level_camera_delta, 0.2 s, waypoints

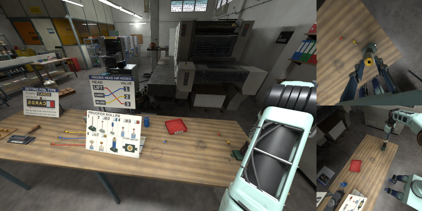R 592 508 422, 0 100 1, 85 0 -53, 38. Base. Camera 731, 0 56 83, 100 0 0

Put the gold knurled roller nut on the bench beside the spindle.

R500500500499499500462 B500500500
